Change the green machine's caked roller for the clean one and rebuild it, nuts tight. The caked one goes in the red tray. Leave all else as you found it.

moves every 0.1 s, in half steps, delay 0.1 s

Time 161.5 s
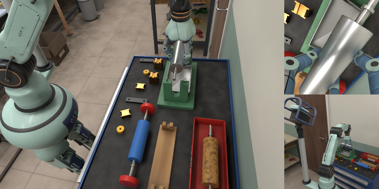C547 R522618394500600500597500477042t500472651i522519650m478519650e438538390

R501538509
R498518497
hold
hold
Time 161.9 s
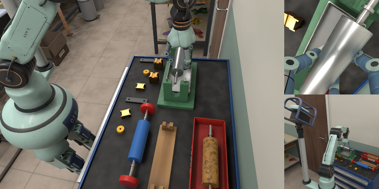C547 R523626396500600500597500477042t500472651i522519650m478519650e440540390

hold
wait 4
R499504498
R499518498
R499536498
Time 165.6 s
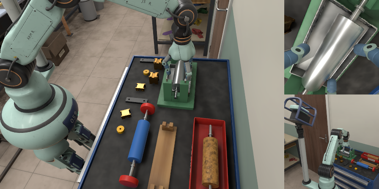C547 R523635396500600500597500477080t500452647i541524647m459524647e442542390

R500484500
hold
hold
hold
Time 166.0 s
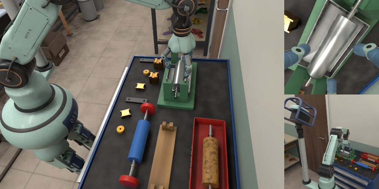C547 R523631396500600500597500477079t500453647i541523647m459524647e441541390

hold
R490500502t500497500i503502500m498501500
R475498506
R450500513
R428502519
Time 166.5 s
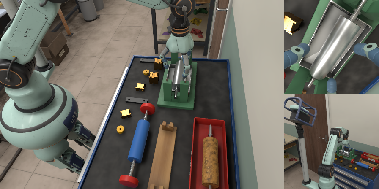C547 R521631397500600500597500477082t500451647i543525647m458525647e439539390

R408504526m499500500
R399508527
R408520523
R433532516
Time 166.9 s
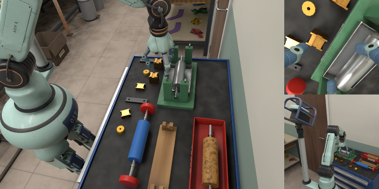C547 R499633402501600500597499477084t500450647i544525647m457525647e424526392

R464534508
R488528504
R498518501
hold
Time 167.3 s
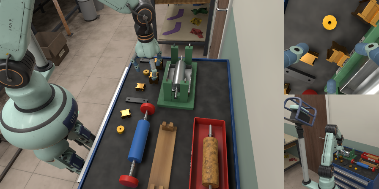C547 R492639404500600500597500477084t500450647i544525647m457525647e423526392

hold
hold
R504510499
R506522498500498500500
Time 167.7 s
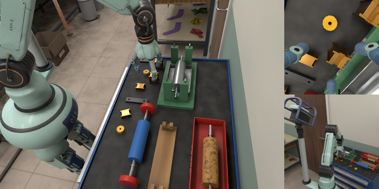C547 R492640404500600500597500477084t500450647i544525647m457525647e424527393

R504528499
R500526500
R500516500
hold
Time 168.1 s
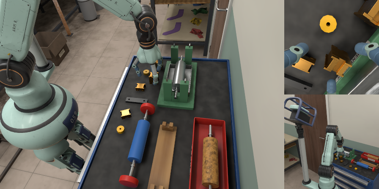C547 R493645404500600500597500478084t500450647i544525647m457525647e426528393

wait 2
Ri486492500m514492500
Ri488493502m512493502
Ri488493502m512493502
Ri488493501m512493501
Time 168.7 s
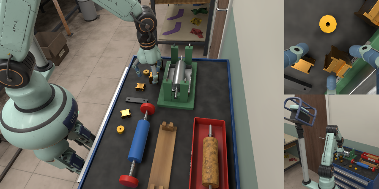C547 R493646404500600500598500478069t500450647i534520648m467519648e427529393

Ri487492499m513492499
Ri486492498m513492498
Rm509495498
Ri494496499
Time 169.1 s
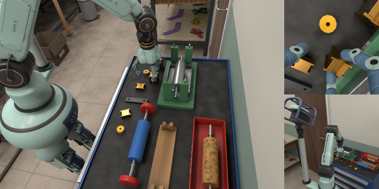C547 R493646404500600500598500478049t500450647i521512648m479511648e427529393

Ri491496497m508497498
Ri487495496m511497497
Ri484495494m514496495
Ri482495493m517496494
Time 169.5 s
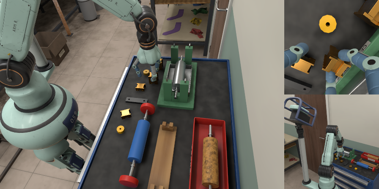C547 R493646404500600500598500478047t500450647i519509648m480510648e427529393

R500498500i480496491m520496492
R500490500i479498491m522497491
R500480500
R500474500
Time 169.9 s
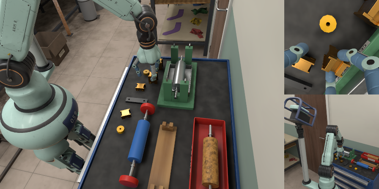C547 R493644404500600500598500478046t500450647i519509648m480509648e426528393

R500472500
R500480500
hold
R500498500
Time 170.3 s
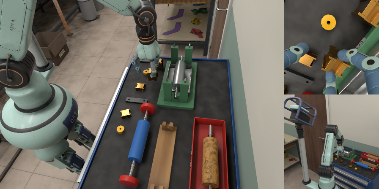C547 R493640404500600500598500478046t500450647i519509648m480509648e424527392

hold
R500496500
R500482500
R502464496
R510436486497500500500
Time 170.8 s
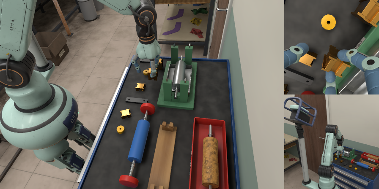C547 R493639404500600500598500478046t500450647i519509648m480509648e423526392

R518416470496500498500
R535410446495502496500
R551414423492502496500
R559420410492502496500
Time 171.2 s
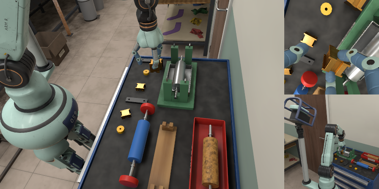C547 R499620395502600497597498477046t500450647i519509648m480509648e419523388

R559432410491502494500
R552470422491502494500
R543504436492502496500
R523528464
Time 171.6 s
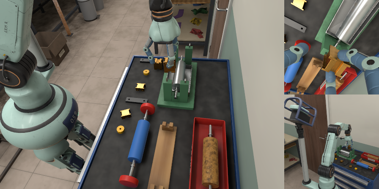C547 R511610376505600491597493476046t500450647i519509648m480509648e425527384

R508530487
R500520500
hold
hold
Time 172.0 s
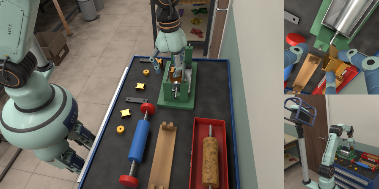C547 R513615373505599490597492476046t500450647i519509648m480509648e427528383

hold
R498500501498500497500
R498504501
R498504501
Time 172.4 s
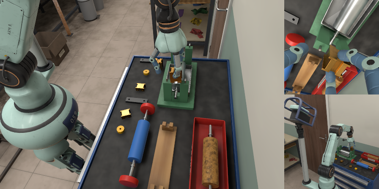C547 R513615373506599490597491476046t500450647i519509648m480509648e426528383

R500502500
R499502498
R496502498
R496500498
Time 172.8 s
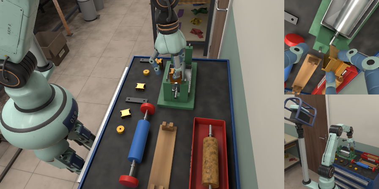C547 R513616373507599489597491476046t500450647i519509648m480509648e426528383

R497500500
R500502497505500504500
R504502495510500508500
R504504492513502508500
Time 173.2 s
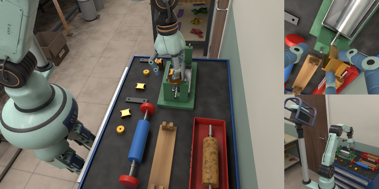C547 R512617373506599491597492476046t500450647i519509648m480509648e427528383

R504504492513502508500
hold
hold
hold
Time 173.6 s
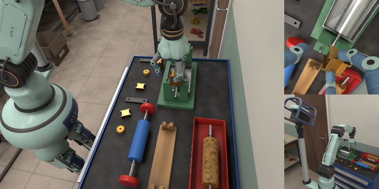C547 R513618372500600499597499475046t500450647i519509648m480509648e430531380

R500510500
R500524500
R499538498
R499548498
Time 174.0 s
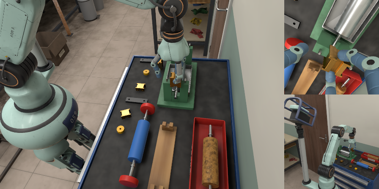C547 R513622372500600499597499475046t500450647i519509648m480509648e432532380

R499548498
R499538498i495501498m505501498
R499526498i493502497m507501497
R499514498i490502495m510501495
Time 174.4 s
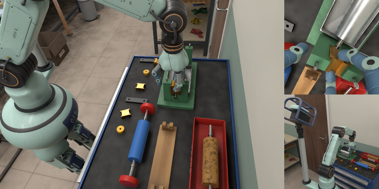C547 R513631371500600499597499475047t500450647i520510648m480510648e434534380

R500504500i487501494m512500494
R500500500i483500493m514499493
Ri480499492m516498493
hold
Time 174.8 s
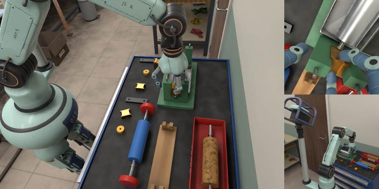C547 R513633371501600499597499475048t500450647i521511647m480511647e434535380

Ri497499500m502499500
Ri499500500m501500500
Rt500499500i501501500m499501500
R500496500t500496500i502502499m498502499
R500492500t500494500i504503499m496503499
R500480500t500488500i522514499m477514499
R500464503t500493500i522514500m478513500
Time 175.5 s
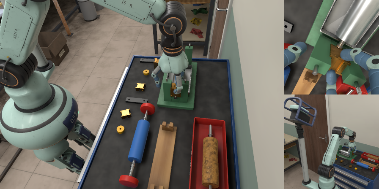C547 R513631371501600499597499475056t500445647i524513647m477513646e434534380

R496438515t500499500i517511500
R491426536t500506500
R481460577501500502500t500509500i502501500
R471504616t500508500
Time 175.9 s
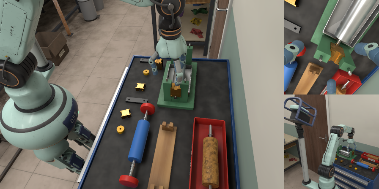C547 R511618380500600499597499475088t500445647i544525647m457525646e429530384

R469528630
R467532633
R466532629503500500500
R467536626
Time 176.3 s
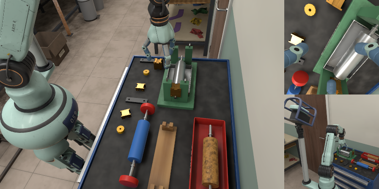C547 R504624405500600499597499475085t500450647i544525647m457525646e426528392

R473550607
R480564580
R489558544503498500500
R496542515
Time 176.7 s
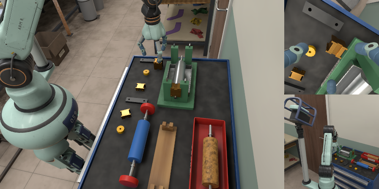C547 R499637427500600499597500475085t500450647i544525647m457525646e428531402

R501522502
hold
hold
hold
R499512498
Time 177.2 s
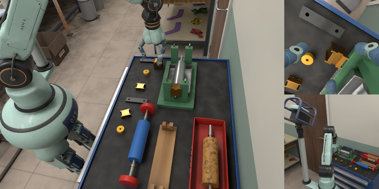C547 R499640427500600500597500476085t500450647i544525647m457525646e429532403

R499522498
R499528498
R500524500
R500516500
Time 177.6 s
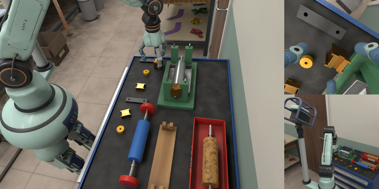C547 R499644427500600500597500476085t500450647i544525647m457525646e431534403

hold
hold
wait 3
R501500502
hold
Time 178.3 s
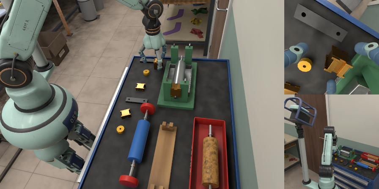C547 R499646427500600500597500476085t500450647i544525647m457525646e432534403

hold
hold
Ri485492500m513493501
Ri488493502m511494503
Ri488493502m511494502
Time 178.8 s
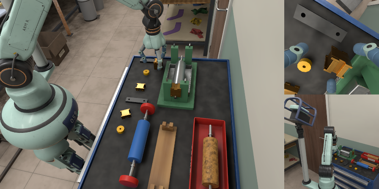C547 R499646427500600500597500476077t500450647i538522647m461522647e432534404

Ri488493501m512493501
Ri487492499m514492499
Ri486492498m514492498
Ri491495498m510494498
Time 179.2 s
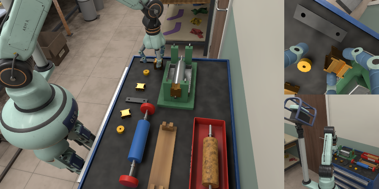C547 R499646427500600500597500476054t500450647i524513648m476514648e432534404

hold
Ri492497498m509496498
Ri489496496m512495497
Ri485495495m515494495
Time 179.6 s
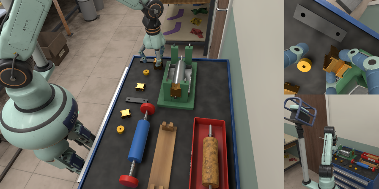C547 R499646427500600500597500476048t500450647i520510648m480510648e432534404

Ri483495493m518495493
R500498500i480496491m519496491
R500490500i479498491m520499491
R500480500
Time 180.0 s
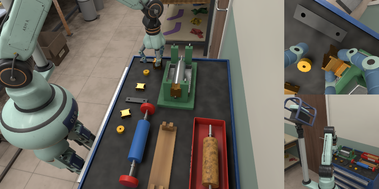C547 R499645427500600500597500476046t500450647i520508648m481508648e432534403

R500474500
R500472500
R500480500
hold
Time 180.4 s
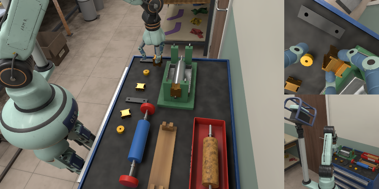C547 R499640427500600500597500476046t500450647i520509648m481509648e430533403

hold
hold
R500484500
R500466500
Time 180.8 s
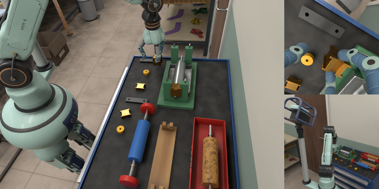C547 R499639427500600500597500476046t500450647i520509648m481509648e429532403

R500438500
R503412498
R521394495500500497500
R542390490504500495500
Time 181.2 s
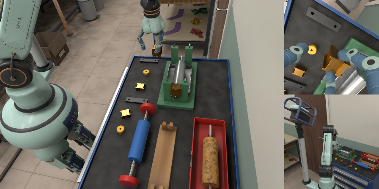C547 R500625427500600500597500476046t500450647i520509648m481509648e425529401

R573412483506498491500
R597448478506498488500
R597488478506498488500
R576518483505498489500
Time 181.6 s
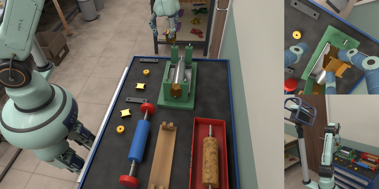C547 R517609423507600505597494476046t500450647i520509648m481509648e429531399

R540530491
R513528498
R500518500
hold
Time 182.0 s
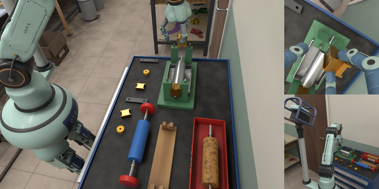C547 R525615421510599506597492477046t500450647i519509648m481509648e436537399

hold
hold
R497502500500500497500
R496504501
R497504500500502497500
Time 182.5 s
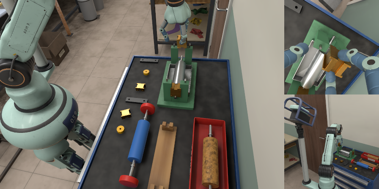C547 R525616421511599506597491477046t500450647i519509648m481509648e435536399

R497504500
R498502501
R498500504
R498500504
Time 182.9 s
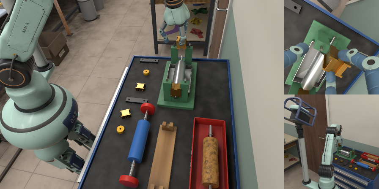C547 R524617422512599506597490476046t500450647i519509648m481509648e435536399

R498502501
R501502502497498507500
R505502504494498512500
R508504504492498513500
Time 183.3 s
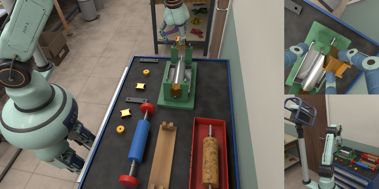C547 R524617422509599505597492477046t500450647i519509648m481509648e437539400

R505504504492498513500
R504502502
hold
hold
